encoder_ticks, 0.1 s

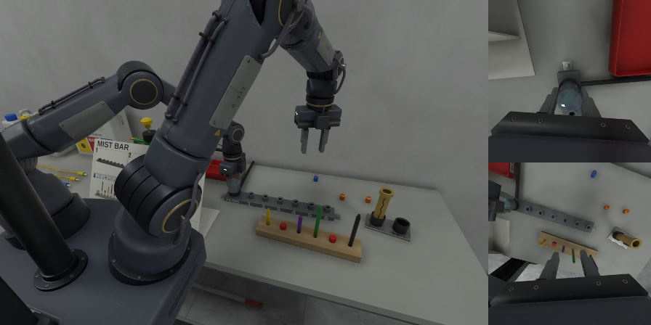R joints 23 21 -1 88 -20 64 -39, 441 -438 280, 0 0 -100, 36 -93 0, 41. L joints -49 84 -22 58 10 53 117, 484 -174 63, 0 0 -100, 98 -17 0, 42. Torso joints 568. Base. Camera -203 -443 613, 81 27 -52, 30 -95 -3
2314,2283,2034,3045,1825,2781,1609,41,1493,3009,1793,2711,2158,2646,3377,42,568,0,0,2048

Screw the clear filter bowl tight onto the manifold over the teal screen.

2314,2283,2034,3046,1825,2781,1610,41,1522,2996,1854,2715,2076,2640,3104,38,568,0,0,2048
